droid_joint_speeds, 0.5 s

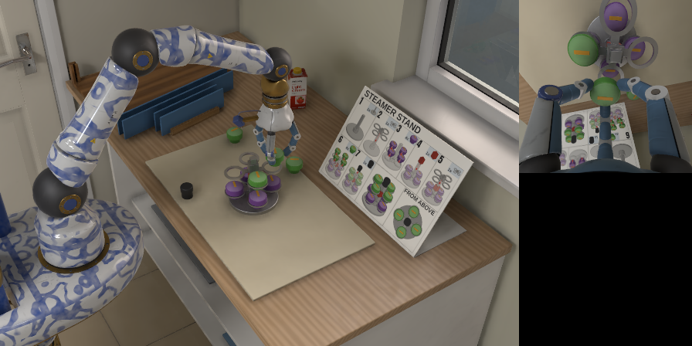R joints -1 32 -11 83 6 65 -54, 575 -60 155, 0 0 -100, 73 68 0, 40, tips 0 -28 146, 24 14 146, -25 14 146. Torso joints 508. Camera -224 -1160 1192, 44 64 -63, 82 -57 0

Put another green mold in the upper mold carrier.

[-0.03, -0.01, 0.01, 0.04, -0.01, -0.04, 0.01, 0.82, 0.000, 0.000, 0.000, 0.000, 0.000, 0.000, 0.000, 0.000, 0.000, 0.000]
